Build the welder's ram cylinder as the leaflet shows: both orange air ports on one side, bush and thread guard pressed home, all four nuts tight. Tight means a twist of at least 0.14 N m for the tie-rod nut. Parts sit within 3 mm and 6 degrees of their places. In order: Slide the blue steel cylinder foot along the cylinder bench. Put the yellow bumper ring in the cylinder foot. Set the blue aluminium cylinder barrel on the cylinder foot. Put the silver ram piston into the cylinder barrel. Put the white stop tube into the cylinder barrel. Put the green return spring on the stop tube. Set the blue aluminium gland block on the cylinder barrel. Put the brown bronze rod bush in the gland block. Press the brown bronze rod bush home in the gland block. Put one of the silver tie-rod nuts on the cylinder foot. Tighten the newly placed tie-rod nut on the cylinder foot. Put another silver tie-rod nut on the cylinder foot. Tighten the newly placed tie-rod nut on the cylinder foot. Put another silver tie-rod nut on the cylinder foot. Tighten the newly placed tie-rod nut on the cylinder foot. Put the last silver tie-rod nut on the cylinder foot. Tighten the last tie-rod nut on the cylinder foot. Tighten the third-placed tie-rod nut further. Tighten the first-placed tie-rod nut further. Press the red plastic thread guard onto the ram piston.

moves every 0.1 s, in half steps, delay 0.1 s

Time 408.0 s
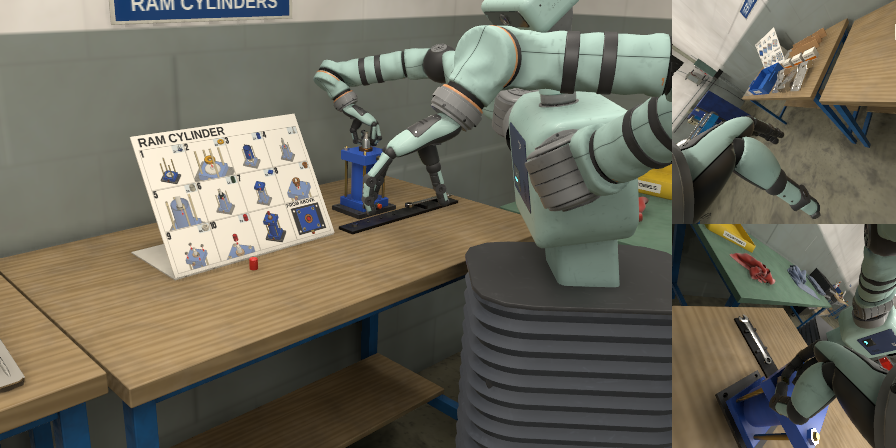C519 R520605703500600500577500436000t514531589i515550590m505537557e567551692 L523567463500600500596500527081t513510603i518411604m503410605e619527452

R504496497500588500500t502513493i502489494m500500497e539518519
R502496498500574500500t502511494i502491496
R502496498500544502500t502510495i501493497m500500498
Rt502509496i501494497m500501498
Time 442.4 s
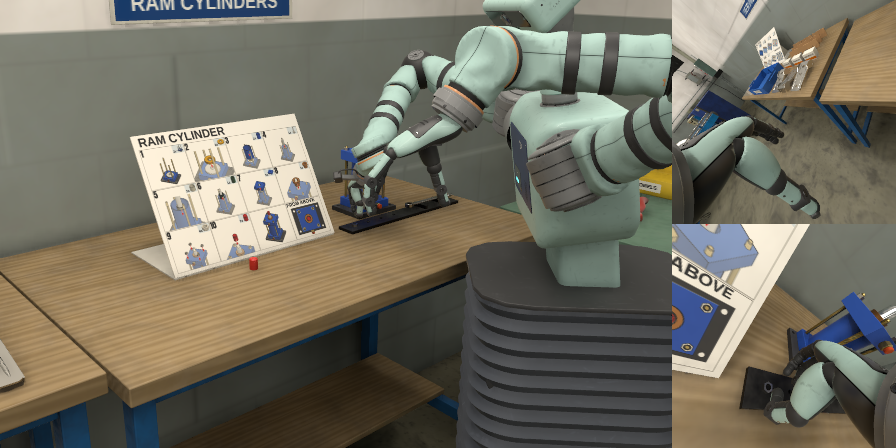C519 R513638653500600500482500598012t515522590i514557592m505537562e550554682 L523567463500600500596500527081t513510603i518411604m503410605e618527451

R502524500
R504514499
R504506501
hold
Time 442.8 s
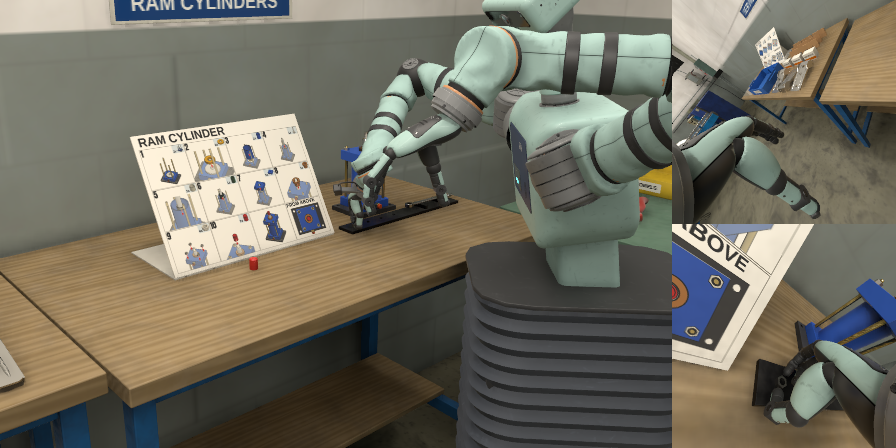C519 R513643653499600500482500598012t515522590i514557591m505537562e549557681 L523567463500600500596500527081t513510603i518411604m503410605e618527451

hold
R502500500
Rt500502501i500498501
Rt500504501i500496501
hold
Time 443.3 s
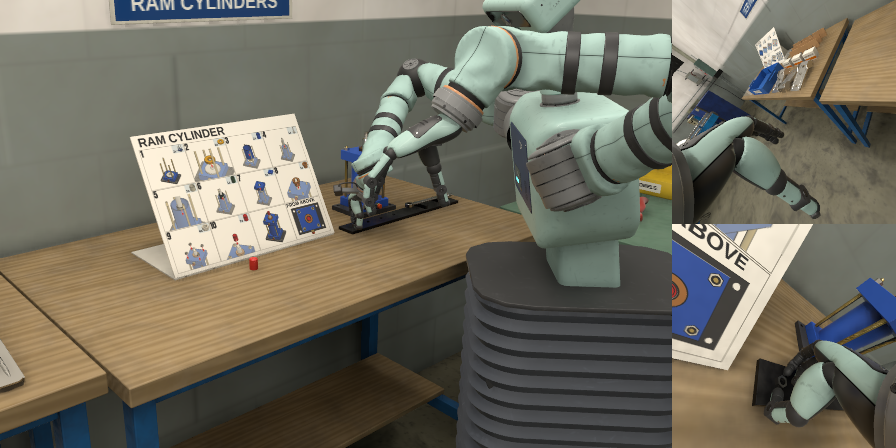C519 R513643653499600500482500598010t515523590i515555591m505537562e548557681 L523567463500600500596500527081t513510603i518411604m503410605e618527451

Rt500504500i500496501
Ri500496501
Ri501495501
Rt500502500i501495500
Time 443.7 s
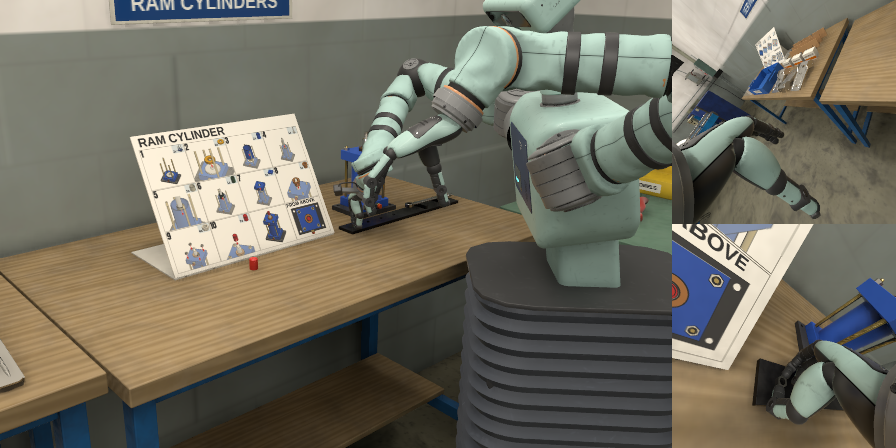C519 R513643653499600500482500598004t515527591i515551591m505537562e548557681 L523567463500600500596500527081t513510603i518411604m503410605e618527451

Rt500499500i500499500
Rt500502498i500498498m500500499
R502498500t501505497i501495497m500500497
R502492502t501507497i501494497
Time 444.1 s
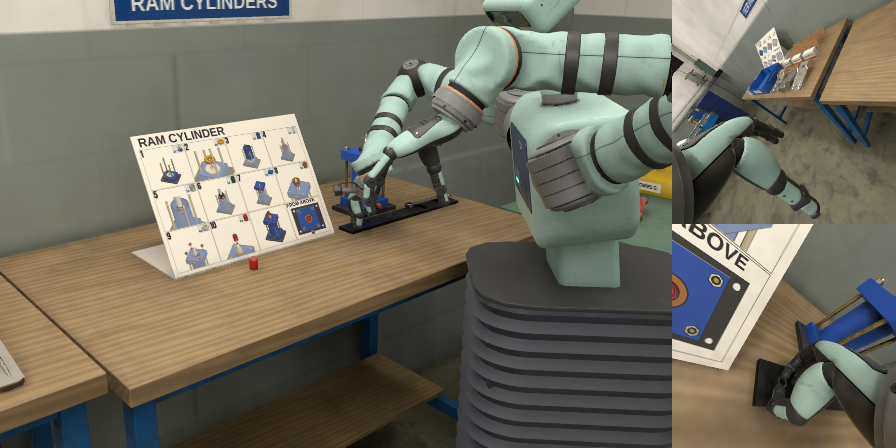C519 R513643653499600500482500598003t515527590i515549591m505537561e548557681 L523567463500600500596500527081t513510603i518411604m503410605e618527451

R502482502t501508497i501492497m500500497
R504476499m500500497
R502470500
R500464500m500500497
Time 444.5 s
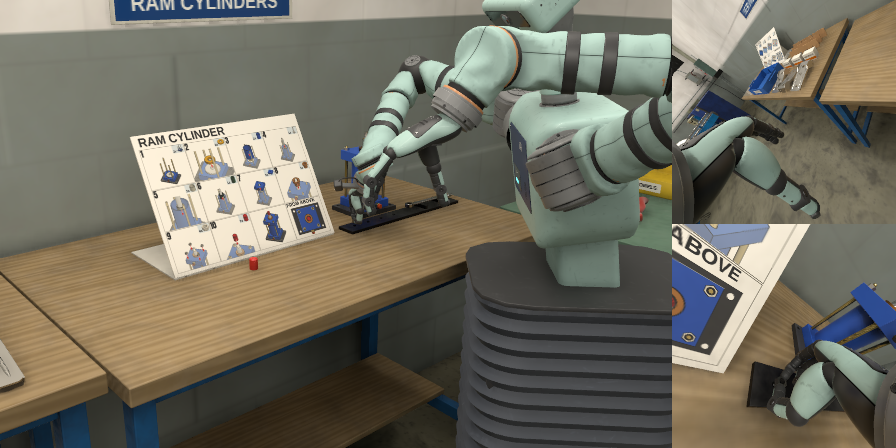C519 R513638653499600500482500598003t515527590i515549591m505537557e550554682 L523567463500600500596500527081t513510603i518411604m503410605e618527451

R502460500
R502460500
R502474502i502492496m500500498
R502490502
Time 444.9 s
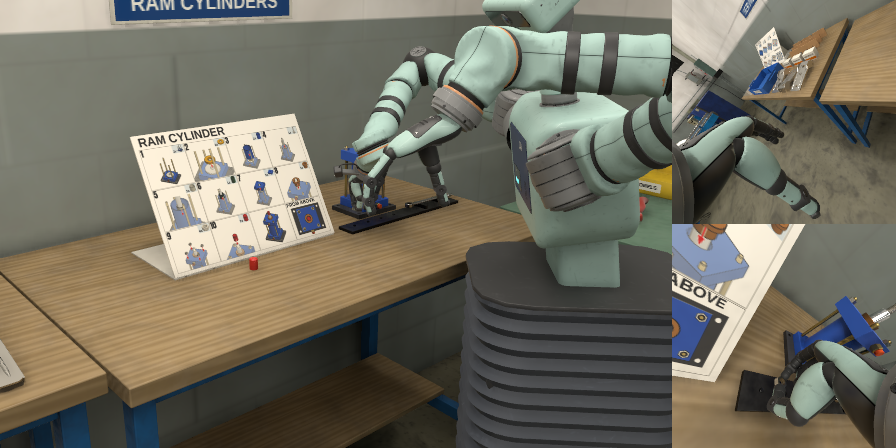C519 R513631653499600500482500598003t515527590i515549591m505537555e552550683 L523567463500600500596500527081t513510603i518411604m503410605e618527451

hold
Rm500501499
R502494502500502500500
R503476508500512500500
